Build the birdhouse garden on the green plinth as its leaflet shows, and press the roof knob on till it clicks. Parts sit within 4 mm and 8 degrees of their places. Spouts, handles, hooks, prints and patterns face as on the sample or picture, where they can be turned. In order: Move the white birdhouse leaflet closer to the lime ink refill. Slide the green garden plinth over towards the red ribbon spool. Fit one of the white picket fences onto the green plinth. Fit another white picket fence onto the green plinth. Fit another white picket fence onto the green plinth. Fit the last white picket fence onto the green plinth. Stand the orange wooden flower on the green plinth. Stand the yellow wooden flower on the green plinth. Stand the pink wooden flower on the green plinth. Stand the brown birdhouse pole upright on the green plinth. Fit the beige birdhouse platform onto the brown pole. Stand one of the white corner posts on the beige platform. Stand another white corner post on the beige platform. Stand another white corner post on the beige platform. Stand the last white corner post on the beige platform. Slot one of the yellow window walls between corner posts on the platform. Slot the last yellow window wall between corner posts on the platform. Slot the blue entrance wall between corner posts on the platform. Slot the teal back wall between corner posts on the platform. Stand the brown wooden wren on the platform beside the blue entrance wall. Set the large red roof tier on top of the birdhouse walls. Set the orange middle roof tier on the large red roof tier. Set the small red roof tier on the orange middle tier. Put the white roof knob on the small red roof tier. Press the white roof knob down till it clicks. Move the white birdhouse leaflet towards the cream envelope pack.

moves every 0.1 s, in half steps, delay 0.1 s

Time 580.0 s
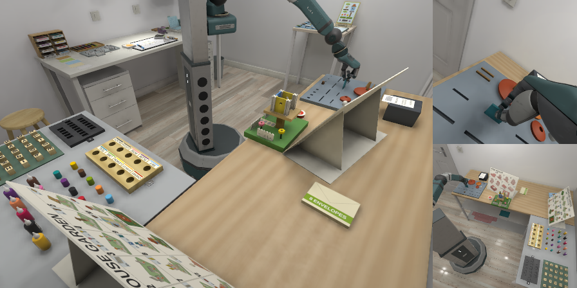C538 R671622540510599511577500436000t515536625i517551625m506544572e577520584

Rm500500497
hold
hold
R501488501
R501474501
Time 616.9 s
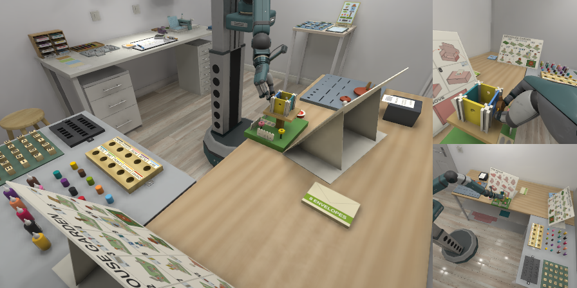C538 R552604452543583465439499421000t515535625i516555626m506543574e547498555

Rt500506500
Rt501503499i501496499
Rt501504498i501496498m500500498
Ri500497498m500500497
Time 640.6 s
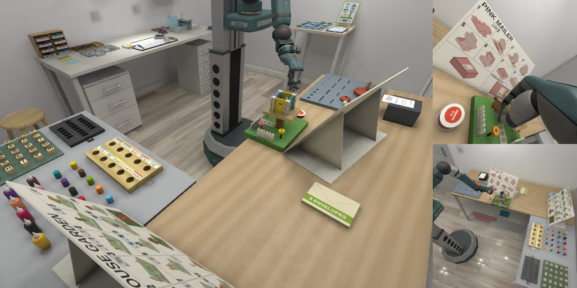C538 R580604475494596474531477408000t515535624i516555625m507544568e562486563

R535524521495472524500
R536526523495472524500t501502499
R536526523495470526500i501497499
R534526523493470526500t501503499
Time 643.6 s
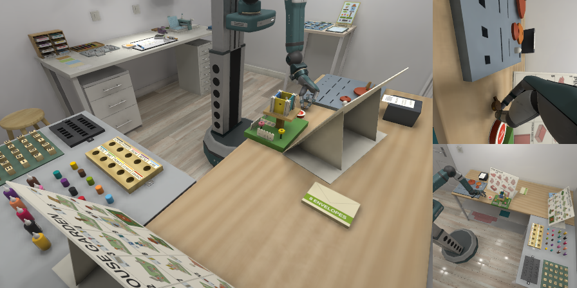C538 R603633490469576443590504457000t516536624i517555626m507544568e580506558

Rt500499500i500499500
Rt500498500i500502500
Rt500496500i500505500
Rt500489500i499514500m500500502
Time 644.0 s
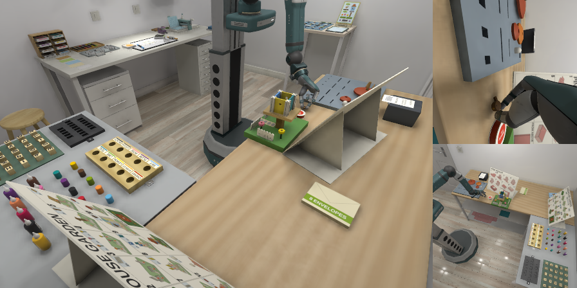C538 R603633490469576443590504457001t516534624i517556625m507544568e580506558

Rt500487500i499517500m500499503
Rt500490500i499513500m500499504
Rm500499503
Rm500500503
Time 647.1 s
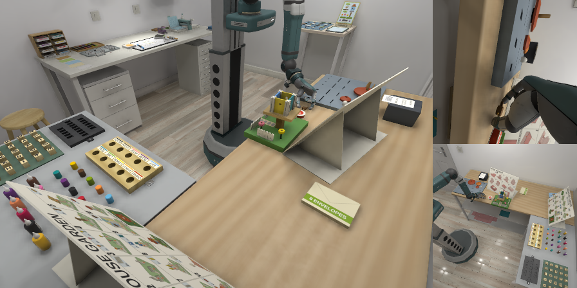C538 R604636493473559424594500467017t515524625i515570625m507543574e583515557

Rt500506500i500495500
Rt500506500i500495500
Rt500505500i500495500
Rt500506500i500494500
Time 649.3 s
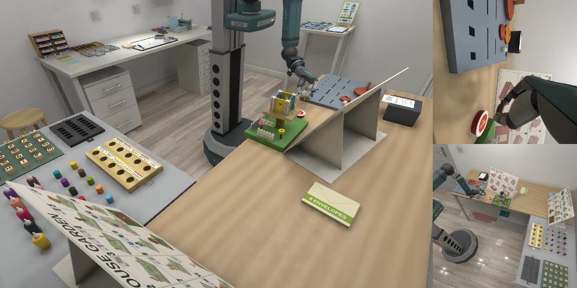C538 R599619490473569433588490454007t515531624i516563625m507543569e577498560

R469474478513526475500
R468472476513526475500
R468472476513526475500
R471474478513526475500
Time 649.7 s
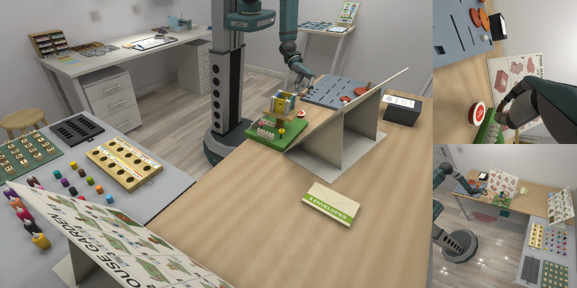C538 R593614486476580445575480437007t515531624i516563625m507543569e572493561

R471474478511526475500
R470474476511526475500
R468474476511526473500
R470474476509526474500
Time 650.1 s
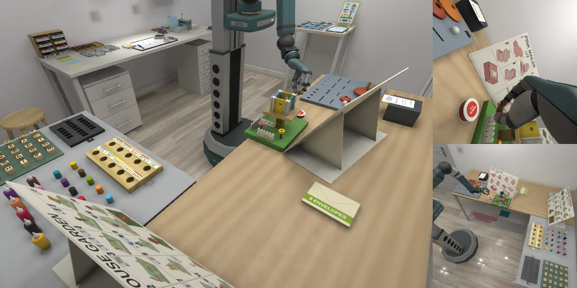C538 R587609481483589457557473422007t515531624i516563625m507543569e567489562

R470474476509526476500
R468474476509526476500
R468474476509526474500
R468476476509526474500
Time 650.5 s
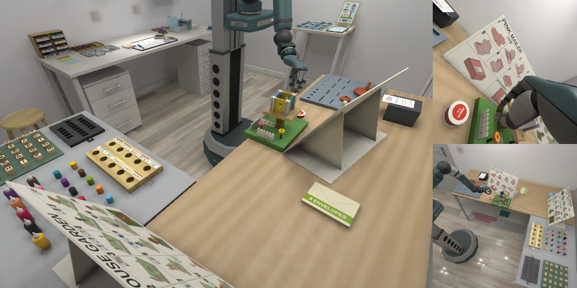C538 R581604476493593465535470411007t515531624i516563625m507543569e563486563

R470474476509526474500
R468476476509526474500
R468476476507526474500
R469476478507524476500
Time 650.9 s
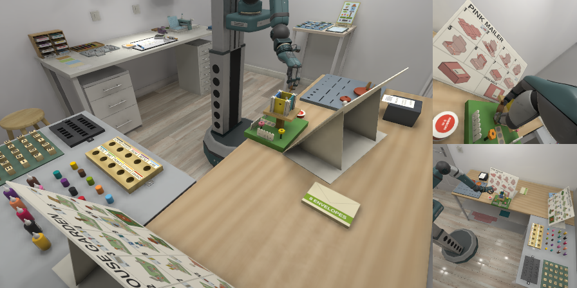C538 R575598471505596471511471405007t515531624i516563625m507543569e559484563

R481484486505516485500
R492494493
hold
hold
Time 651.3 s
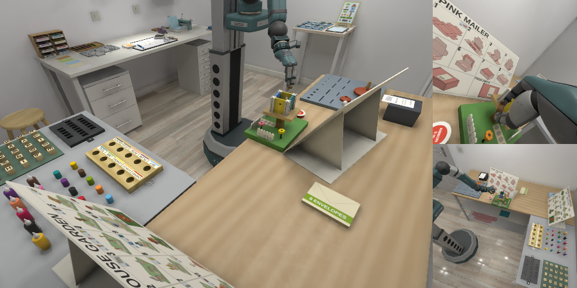C538 R573597470510596473502472404007t515531624i516563625m507543569e557484563

R486490491502510491500
R473478479506522478500
R466472475507528474500
R466472475507528474500
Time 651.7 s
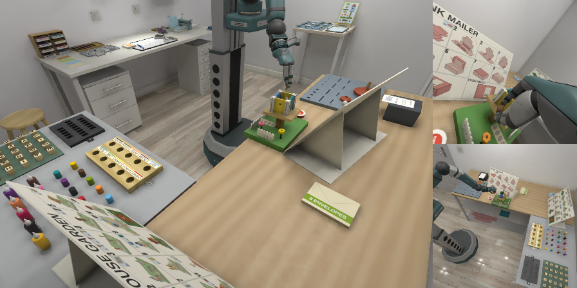C538 R569593466518595474487476404007t515531624i516563625m507543569e555483564

R466474477505528474500
R466476475505528474500
R466482475505528474500
R464486475505528476500
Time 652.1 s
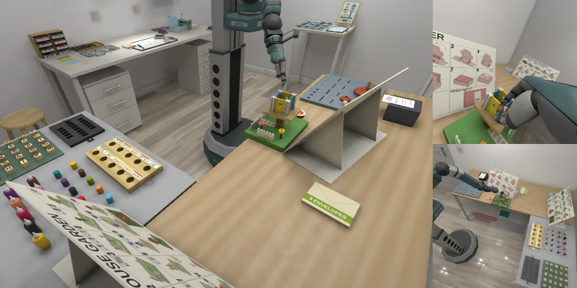C538 R563588461531591473463485408007t515531624i516563625m507543569e552482564

R464492475505528476500
R462500475503528475500
R462508475503528475500
R464516477503526477500
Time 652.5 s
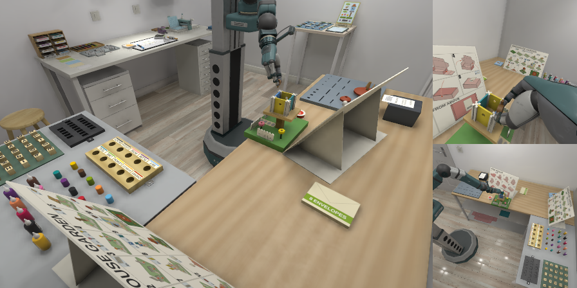C538 R556587455541585468444496417007t515531624i516563625m507543569e548485562

R472532484503520483500
R479548490502514489500
R489558494501508494500
R496558499
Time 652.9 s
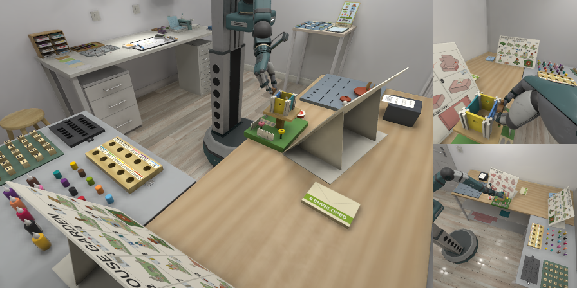C538 R552596452546582465435504424007t515531624i516563625m507543569e546493558

R498546500
R498534500
R498520500
R500512500
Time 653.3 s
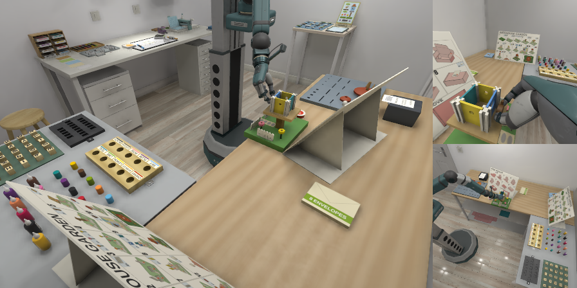C538 R551604453546582465435504424007t515531624i516563625m507543569e546498555

hold
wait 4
R500502502
R500506502498498502500
R500508502
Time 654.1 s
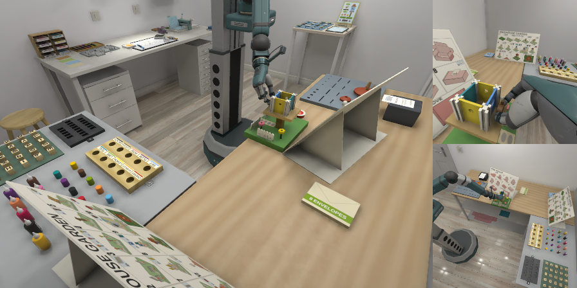C538 R552605453546581464435503424007t515531624i516563625m507543569e546499555

R500506502500500500500
R500504502
hold
R500504500
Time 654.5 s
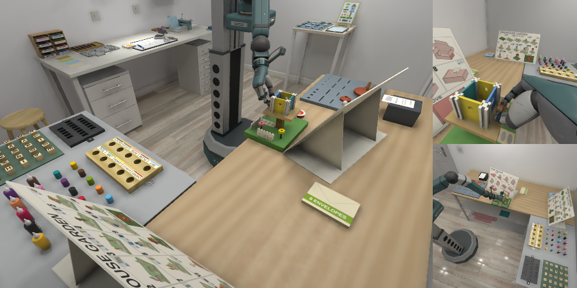C538 R552606453546582464435503424007t515531624i516563625m507543569e546499555

R500504498
R500504498
hold
hold
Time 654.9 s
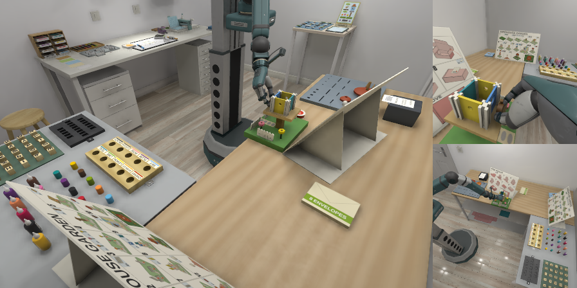C538 R552607453546582464435503424006t515532624i516562625m507543569e546500555

R500500502i500497500
hold
hold
hold
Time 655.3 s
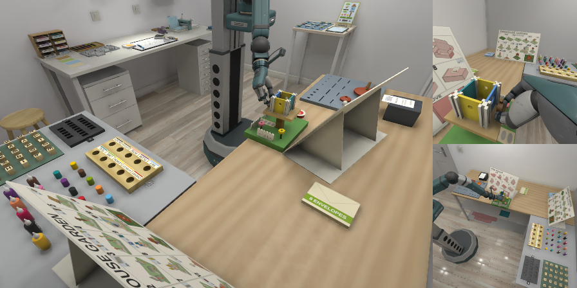C538 R552607453546582464435503424005t515533624i516563625m507543569e546500555

R500482500
R500464500
R500452500
R500450500
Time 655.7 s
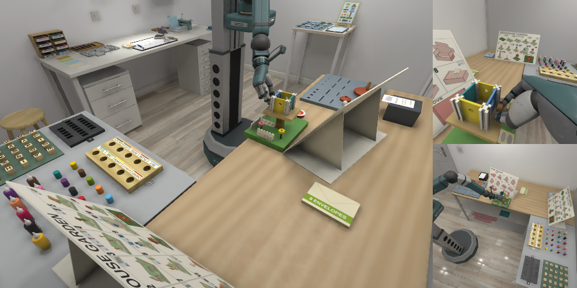C538 R552602453546582464435503424005t515533624i515563625m507543569e546495556

R502448502
R507450503501496504500
R521458512502486510500
R535470521502478518500
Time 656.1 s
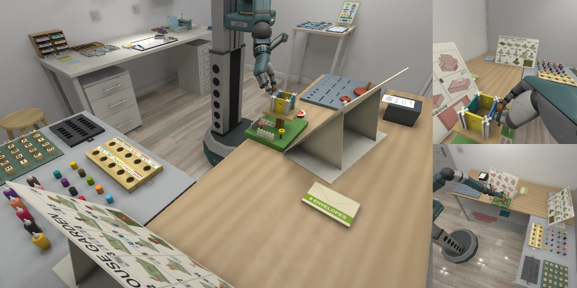C538 R552591453545582465437502422005t515533624i515563625m507543569e547488560

R545482527503472522500
R547494531503470524500
R547506531503470524500
R547514529503470522500
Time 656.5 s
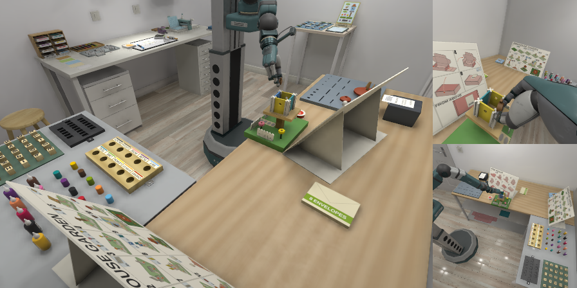C538 R561589460537590475454494411005t515533624i515563625m507543569e551483563

R547522529503470522500
R547526529501470522500
R546532531501470522500
R545532529501470522500
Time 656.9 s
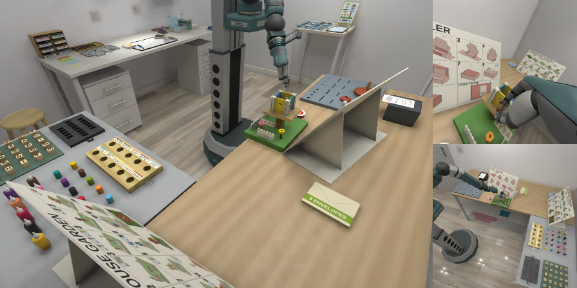C538 R570594466526595483476489404005t515533624i515563625m507543569e555483563

R543532530501470522500
R543532530499468523500
R543532530499468523500
R543532530498470521500
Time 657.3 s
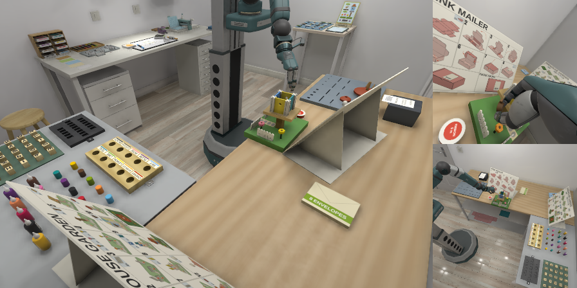C538 R578601473512598487501487401005t515533624i515563625m507543569e560485563

R543532528498470521500
R543532528498468521500
R541532528498468521500
R541532530498468521500
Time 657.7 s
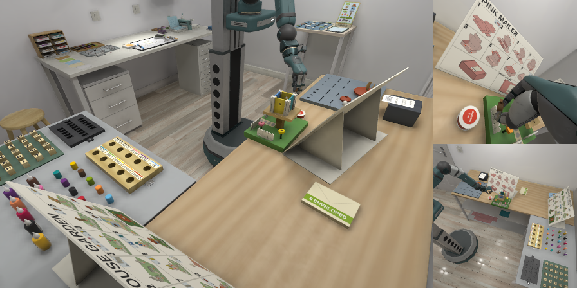C538 R586608479499599487525488404005t515533624i515563625m507543569e565488562

R541532530498468521500
R541532528498468521500
R540532526496468521500
R540532526496468519500
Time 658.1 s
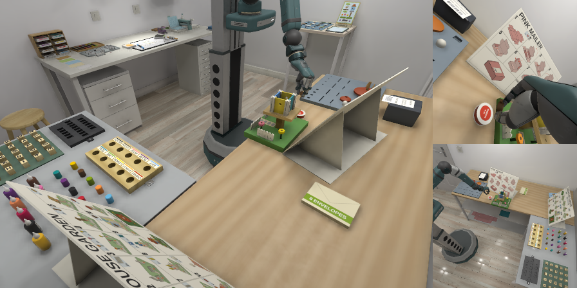C538 R594615484487598484549492413005t515533624i515563625m507543569e571491562

R541534528496470519500
R536536527496470519500
R531544522497474515500
R524552517498482511500
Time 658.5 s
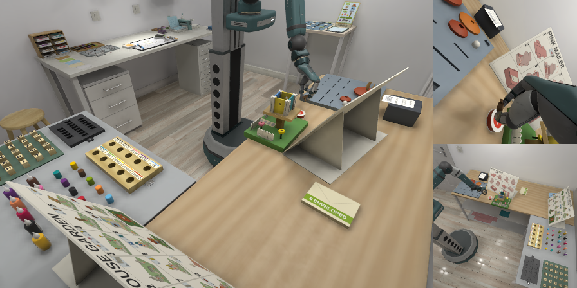C538 R601622490478595477568498426005t515533624i515563625m507543569e576496561

R515546511499490506500
R505532505
R500520502
R502510500
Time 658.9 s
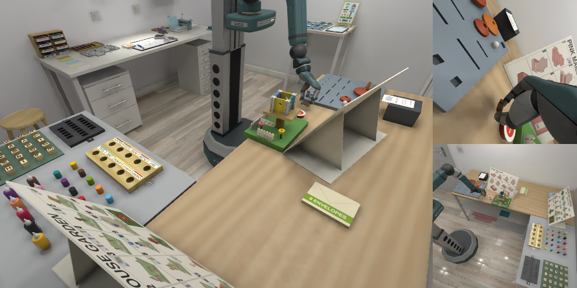C538 R603631491476594475572500431005t515533624i515563625m507543569e578502559

R502504500
hold
hold
hold
hold
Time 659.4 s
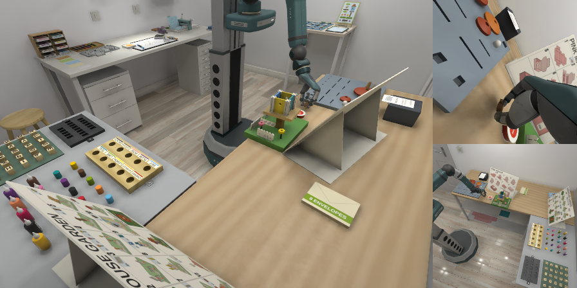C538 R604632491476594475572500431005t515533624i515563625m507543569e578502559

R500506500
R500512500
R500516500
R500514500
hold
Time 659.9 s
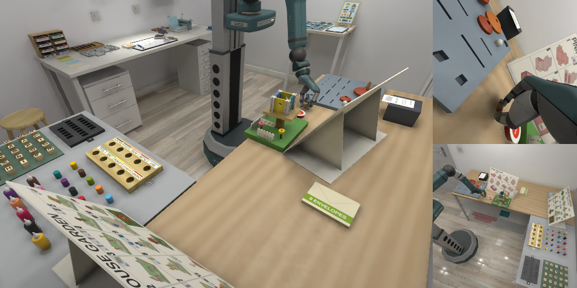C538 R604634491476594475572500431005t515533624i515563625m507543569e579505558

R500502500
hold
Rt500501500
R500500500t499501501i500497500m500500506
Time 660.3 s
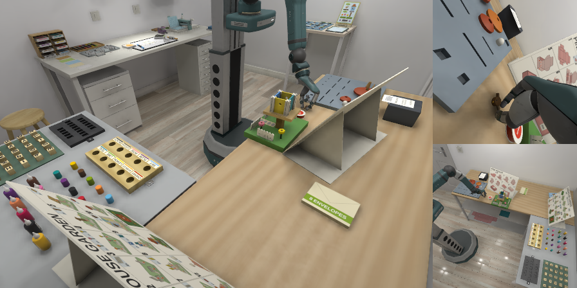C538 R604635491476594475572500431001t516535623i516560625m507543569e579505558

hold
Rt500494501i500504501m500500502
Rt500485500i499517500m499501501
Rt500486500i499520500
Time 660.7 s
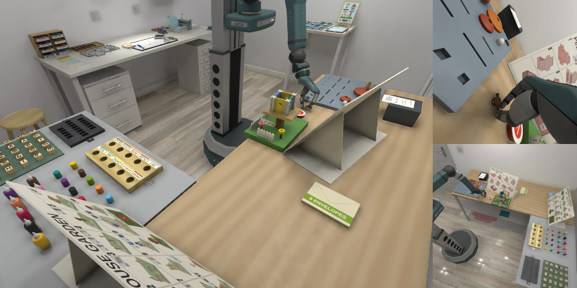C538 R604635491476594475572500431003t515533624i516560625m507543573e579505558

Ri499518499
Ri500504500m500500501
Ri500497500
Ri500494500
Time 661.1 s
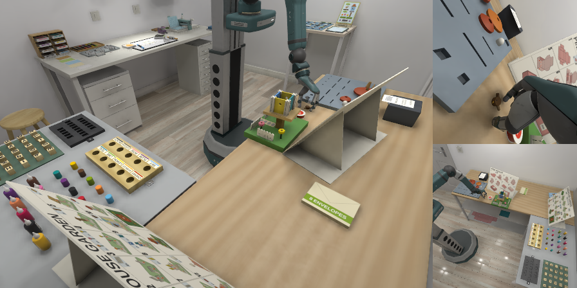C538 R604635491476594475572500431024t515522624i515578625m506544574e579505558

Ri500496500
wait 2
Rt500502500i500499500
Rt501505499i501496499m500500497
Rt500501500i500499500m501500500
